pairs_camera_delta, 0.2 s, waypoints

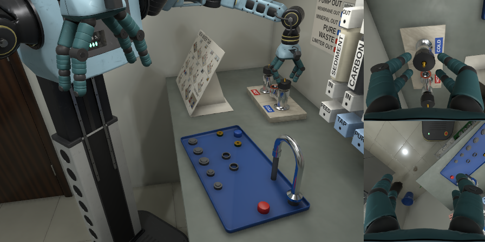R -115 -81 430, 7 86 51, 61 -44 66, 112, tips 19 -66 131, 19 66 131, -19 66 131, -19 -66 131. L 398 -168 1058, 7 86 51, -100 7 2, 46, tips 19 31 131, 19 -31 131, -19 -31 131, -19 31 131. Base. Camera 586, -7 -86 -51

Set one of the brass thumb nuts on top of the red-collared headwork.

L: position x=-12 y=-13 z=-21 grip=-10 thumb thumb_x=+0 thumb_y=-5 thumb_z=+0 index index_x=+0 index_y=+5 index_z=+0 middle middle_x=+0 middle_y=+5 middle_z=+0 ring ring_x=+0 ring_y=-5 ring_z=+0 | base forward=+0 left=+0 turn_left=+0.0
